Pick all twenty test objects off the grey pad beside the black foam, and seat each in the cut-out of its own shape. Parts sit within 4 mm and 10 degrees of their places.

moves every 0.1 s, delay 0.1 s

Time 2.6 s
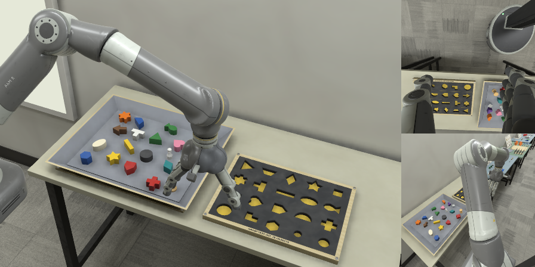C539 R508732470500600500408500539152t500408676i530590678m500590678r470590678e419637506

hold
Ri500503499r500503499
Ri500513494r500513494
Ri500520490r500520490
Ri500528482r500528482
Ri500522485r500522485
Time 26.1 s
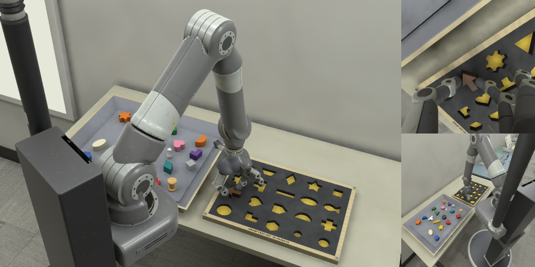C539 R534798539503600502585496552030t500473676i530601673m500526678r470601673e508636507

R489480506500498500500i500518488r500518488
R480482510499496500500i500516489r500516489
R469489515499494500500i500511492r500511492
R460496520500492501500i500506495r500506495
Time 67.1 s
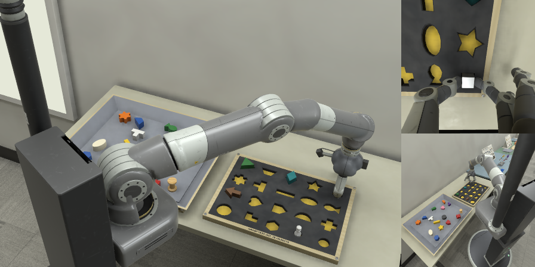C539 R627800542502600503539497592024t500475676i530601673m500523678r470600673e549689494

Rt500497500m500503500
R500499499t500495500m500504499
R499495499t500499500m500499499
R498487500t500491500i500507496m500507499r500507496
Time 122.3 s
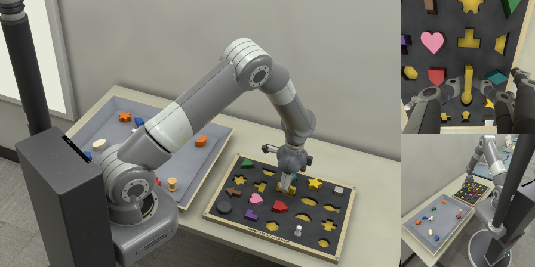C539 R581795541502600503539497592012t500482676i530600674m500517678r470600674e531651497

hold
hold
R500501500500499500500
R500504500
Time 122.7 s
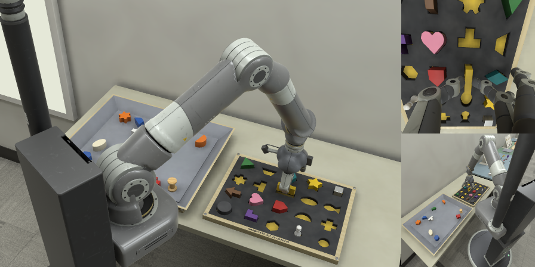C539 R581795541501600503538497592012t500482676i530600674m500517678r470600674e531651497

R500506500500499500500
R500507500
R500507500
R500507500
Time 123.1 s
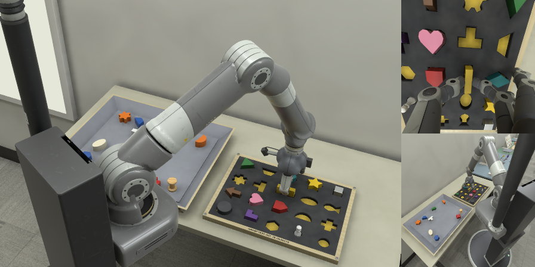C539 R581798541501600503537497593012t500482676i530600674m500517678r470600674e533653497

R500505500
hold
hold
hold
hold
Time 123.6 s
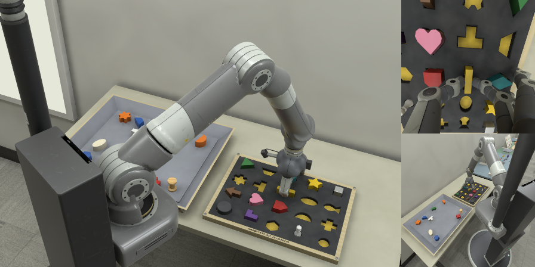C539 R581800541501600503537497593012t500482676i530600674m500517678r470600674e533654498

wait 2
R500501500t500503499m500496499
Rt500501500m500499500
Rt500498500m500501500
Rt500497500m500503500
R500499500t500495500m500504499
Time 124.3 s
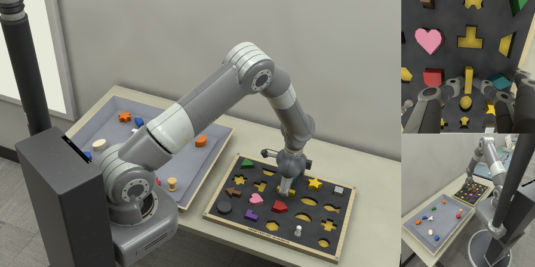C539 R581800541501600503537497593014t500482676i530600674m500519679r470600674e533654498

R499495499t500499500m500499499
R498487500t500491500i500507496m500507500r500507496
R496480502t500484500i500515491m500515500r500514491
R487479507t500484500i500518488r500519488
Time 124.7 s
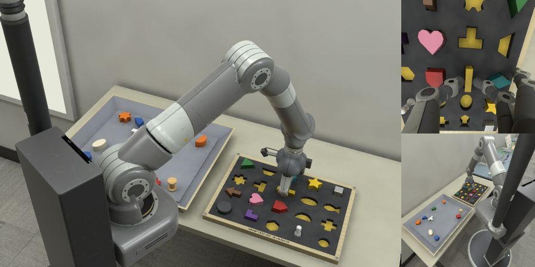C539 R581796541502600503537496593023t500476676i530603672m500523678r470603672e531650497

R477482512i500515489r500517489
R465489518i500511492r500511492
R455496522i500507494r500506495
R448499525
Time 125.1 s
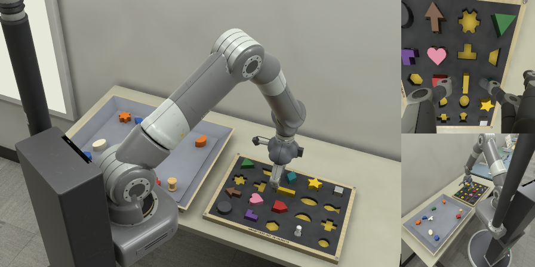C539 R568789547502600503537496593049t500463676i530622659m500535678r470622660e522643501

R446500527r500502498
R445500528i500501499
R444500527r500501499
R445500527
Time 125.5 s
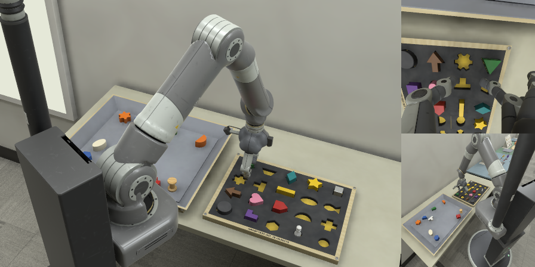C539 R544789560502600503537497593050t500462676i530624657m500536678r470624657e509640511

R445500528i500501500
R444500527
R445500527
R445500528
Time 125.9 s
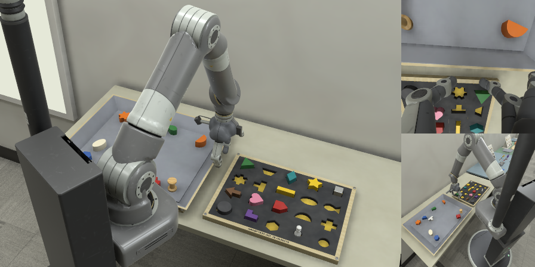C539 R520789573502600503537497593050t500462676i530625656m500536678r470624657e496639520

R445500528
R444500527
R445500527
R445499528
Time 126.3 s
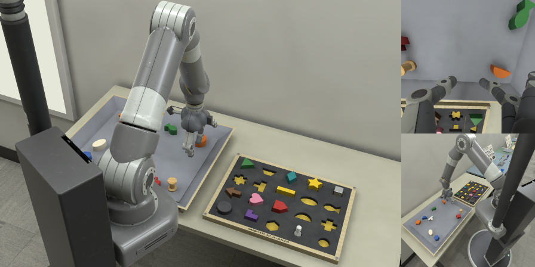C539 R495789586502600503537497593050t500462676i530625657m500536678r470624657e481641528

R445499527
R444500527
R444500528
R446500527
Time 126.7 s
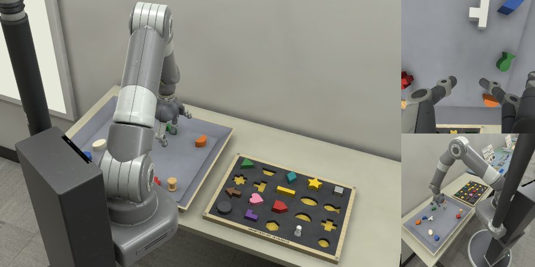C539 R471789600502600502537497593050t500462676i530625657m500536678r470624657e467646534

R448500526501501500500
R456501522
R465503517
R477505511
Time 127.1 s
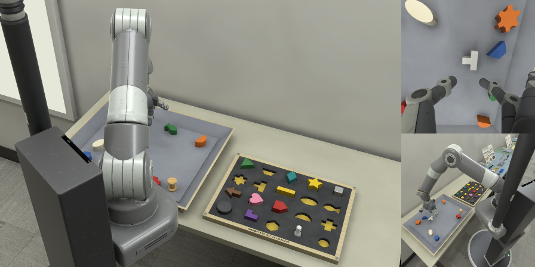C539 R449790611502600503538497592050t500462676i530625657m500536678r470624657e455653539

R488506506
R495504503
R499503501
hold
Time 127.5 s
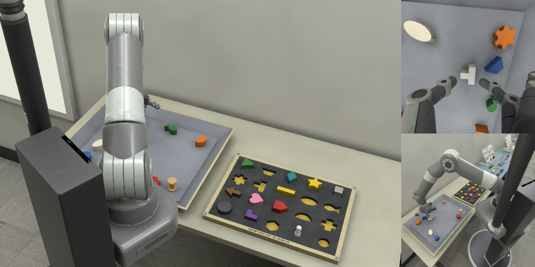C539 R444792614502600503538497592050t500462676i530625657m500536678r470624657e453655541

hold
hold
R500502499
R500506499
R501512499
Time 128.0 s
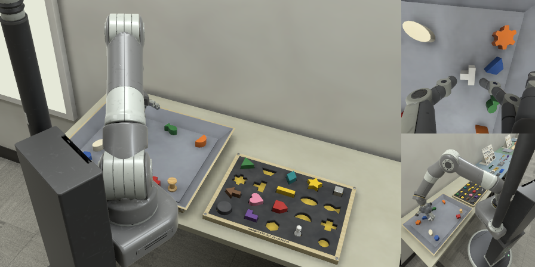C539 R444793614502600503538496592050t500462676i530625657m500536678r470624657e453656541

R501515500t500504500m500496500
R500513500t500505500m500495500
R500509500
Rt500505500m500495500
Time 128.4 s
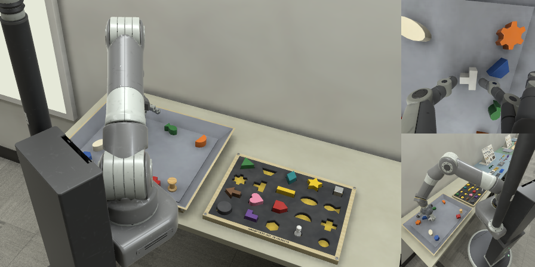C539 R444799614502600503538496592043t500465676i530625657m500532678r470624657e453659543

Rt500505500m500496500
Rt500505500m500496500
Rt500501500m500499500
R500498500t500503499i500498502m500494498r500497503
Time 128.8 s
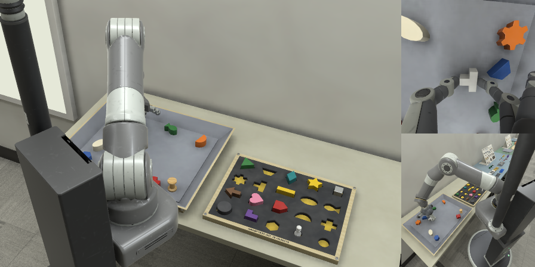C539 R444799614502600503538496592037t500469676i530625657m500530678r470624657e453659543

R500495500t500504499i500493506m500492498r500493506
R501487499t500505499i500492506m500491498
R503479498i500492507r500492506
R509475495500503500500i500492506r500492506
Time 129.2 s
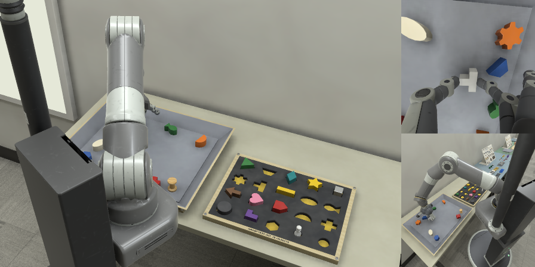C539 R445794613502600503538496592036t500469676i530617663m500528678r470618663e454656541

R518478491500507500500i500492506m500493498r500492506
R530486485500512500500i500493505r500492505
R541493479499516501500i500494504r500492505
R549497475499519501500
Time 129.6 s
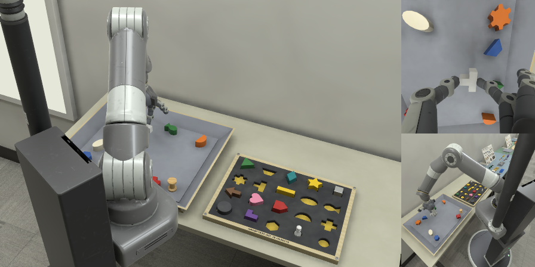C539 R457787606502600503554496584036t500469676i530609669m500528678r470608670e459647535

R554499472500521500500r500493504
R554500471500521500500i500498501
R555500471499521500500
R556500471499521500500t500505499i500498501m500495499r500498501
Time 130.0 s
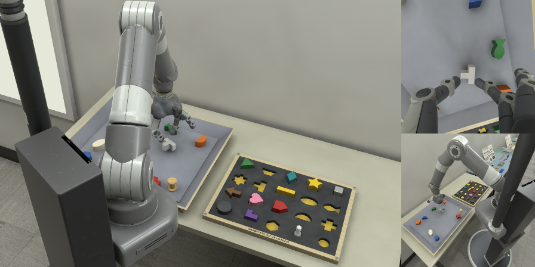C539 R481787593502600502578497562027t500473675i530606671m500523676r470601673e468641530

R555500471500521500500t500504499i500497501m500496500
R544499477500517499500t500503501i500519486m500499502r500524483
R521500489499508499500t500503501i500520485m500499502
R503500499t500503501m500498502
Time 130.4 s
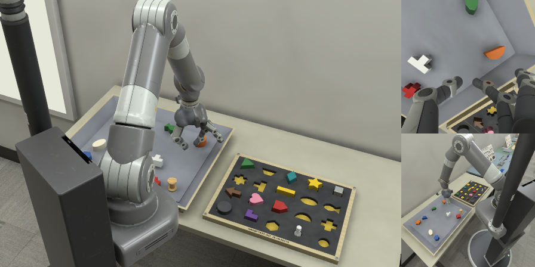C539 R499787583503600502591497542021t500476676i530619662m500520678r470618663e476639527

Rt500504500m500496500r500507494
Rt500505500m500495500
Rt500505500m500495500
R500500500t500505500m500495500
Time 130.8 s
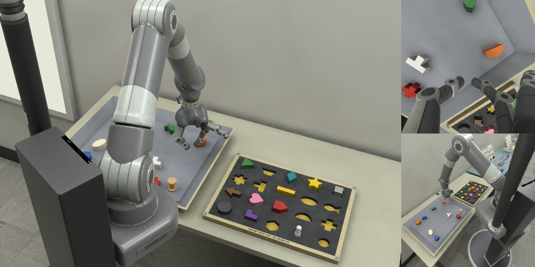C539 R499787583503600501591496542012t500481676i530620661m500516678r470624657e475639527

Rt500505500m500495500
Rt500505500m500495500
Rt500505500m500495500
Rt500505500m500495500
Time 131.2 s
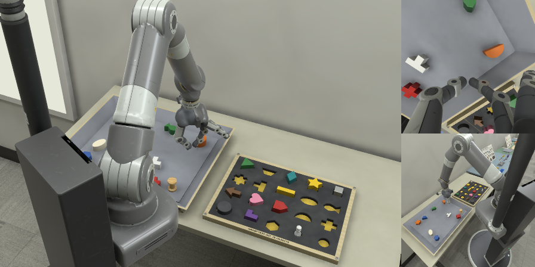C539 R499787583503600501591496542001t500486676i530620661m500510678r470624657e475639527

Rt500505500
Rt500499500i500503497m500499500
R499500499t500494500m500505500
R497500499500498500500t500483500i500503497m500517500
R493500498500494500500t500477500i500503497m500525500
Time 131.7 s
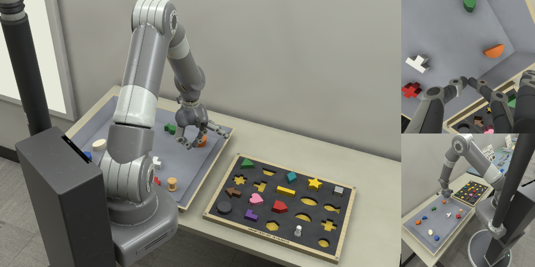C539 R498787583503600501590496543002t500485676i530618662m500511679r470624657e475639527

R488501496500491500500t500479500i500506494m500522500
R482501494500486500500i500507494m500514499
R476501493500482500500
R473502492500479500500i500503497
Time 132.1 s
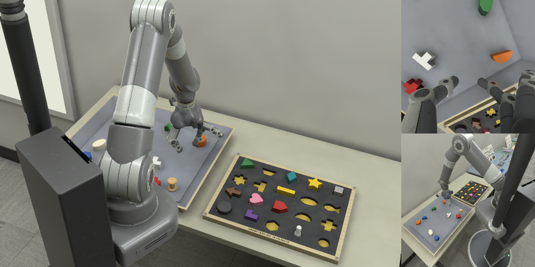C539 R492787582503600502581496558047t500464676i530620661m500534678r470624657e473637526

R473502492500478500500i500503497
R472502492500478501500
R471502492500479501500i500505496
R472502492500479500500
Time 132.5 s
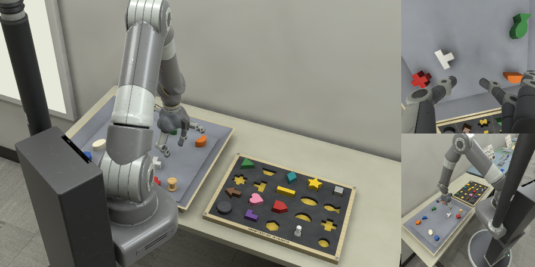C539 R479788578502600503557496582050t500462676i530621660m500536678r470624657e471635524

R473502492500479500500
R477503493499482500500i500501499
R481504494499486500500
R487506497500490501500
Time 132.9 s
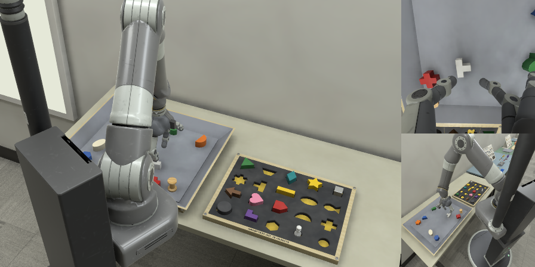C539 R468790575501600503530497595050t500462676i530625657m500536678r470624657e467635524

R493507498500495501500
R498505499500498500500
R500503500
hold
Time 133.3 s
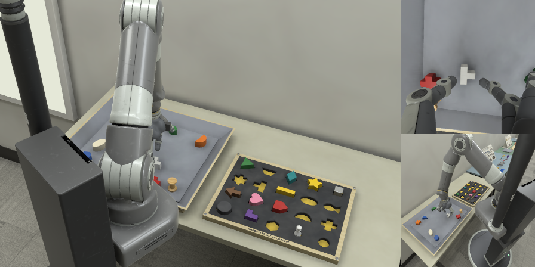C539 R465792575501600503523497597050t500462676i530625657m500536678r470624657e467636526

hold
hold
hold
R500502500
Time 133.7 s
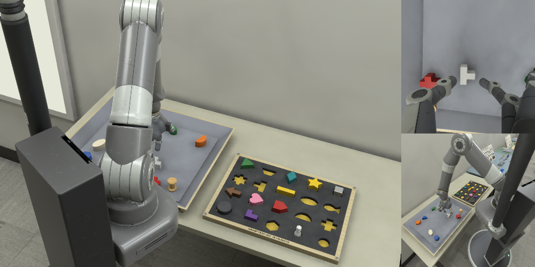C539 R465792575501600503523497597050t500462676i530625657m500536678r470624657e467636526

R500506499500501500500
R500512500
R499515500t500505500m500496500
R499513500t500506500m500495500
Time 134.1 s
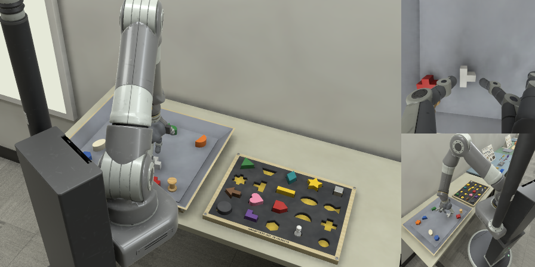C539 R465797575501600503524497597049t500463676i530625657m500535678r470624657e467639529

R500509500
Rt500506499m500495500
R500501500t500506500m500496500
Rm500496500
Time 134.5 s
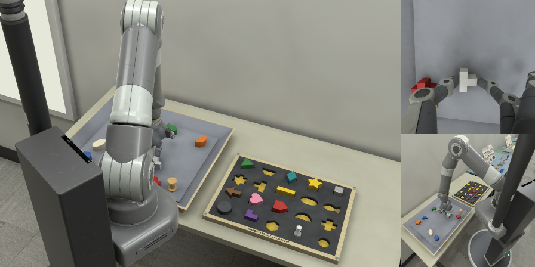C539 R465799575501600503524497597038t500469676i530625657m500530678r470624657e467641530

Rt500501500m500498500
R500497500t500503498i500496503m500493498r500495504
R500494500t500504498i500493506m500492497r500493506
R501487499t500506499i500493506m500491498r500492506
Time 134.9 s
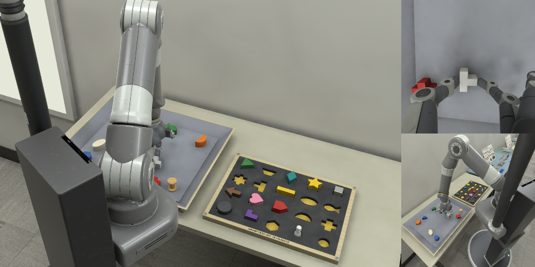C539 R465798575501600503524497597036t500470676i530621660m500529678r470621660e467640530

R503480498500499500500t500506499i500492506r500492506
R509476497500496500500i500492506r500492506
R518478496500492500500i500492506r500492505
R532486493500487500500i500492505r500492505
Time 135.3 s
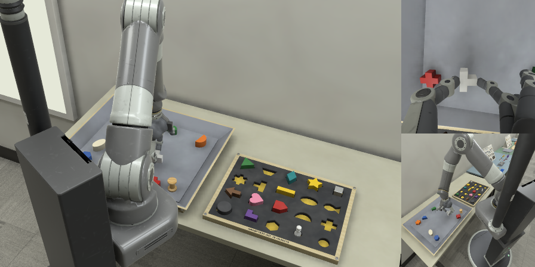C539 R469789574501600504517496598036t500470676i530612667m500529678r470612667e471633523

R543493490499482500500i500493504r500492505
R552498488499479501500
R556499487500477501500i500495503r500494504
R557500486500476500500i500494503r500495503
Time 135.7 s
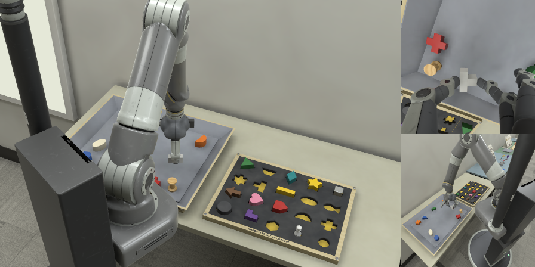C539 R491787568499600504485496599036t500470676i530605671m500529678r470604672e489632516

R557500486500476500500
R557500487500477500500
R558500487500476500500
R558500487500476499500
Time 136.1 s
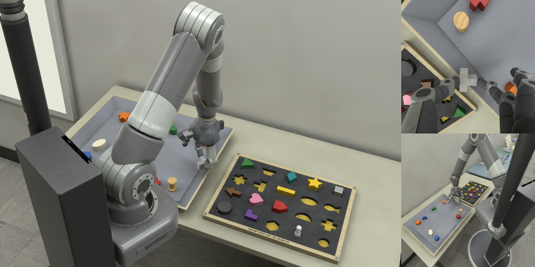C539 R516787561498600503450496586036t500470676i530600674m500529678r470600674e508635506

R557500487500476499500
R556500487500476500500
R556501487500477500500
R553502487500478500500
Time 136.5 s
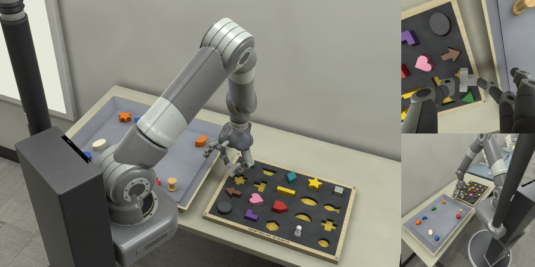C539 R542787555497600502422496562036t500470676i530600674m500529678r470600674e523641495

R547504489500480499500
R536509492500485499500
R523514495500490500500
R512515497500495499500
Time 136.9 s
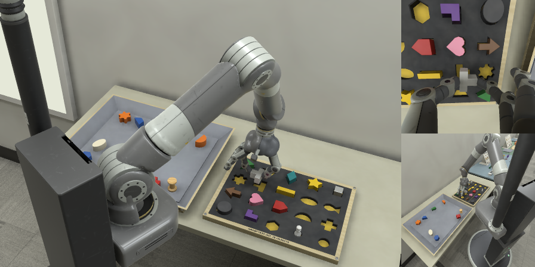C539 R558791550496600501409496541036t500470676i530600674m500529678r470600674e533648489

R505514499500498499500
R501509500
R500504500
hold
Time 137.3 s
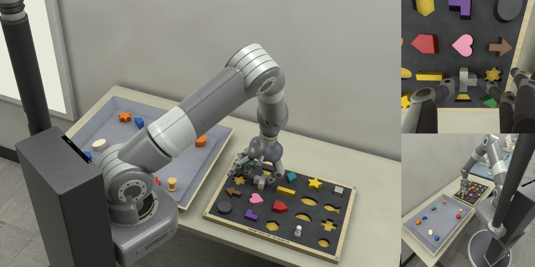C539 R559795550497600501408496539036t500470676i530600674m500529678r470600674e535651491

hold
R500500500
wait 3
R500501500500499500500
R501503500
